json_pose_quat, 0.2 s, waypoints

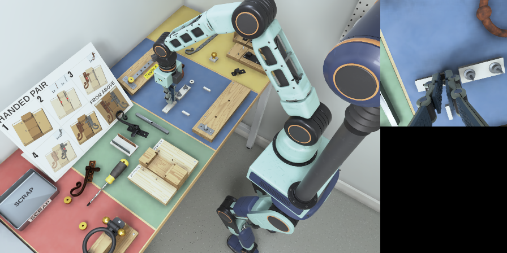R 535 85 33, -1 0 -100, 12 -99 0, 8. Base. Camera -68 633 1045, 37 -41 -83, -74 -67 -1
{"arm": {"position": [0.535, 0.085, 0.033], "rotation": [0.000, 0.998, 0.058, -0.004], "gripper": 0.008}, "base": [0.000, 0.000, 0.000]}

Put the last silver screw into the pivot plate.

{"arm": {"position": [0.535, 0.085, 0.040], "gripper": 0.000}}
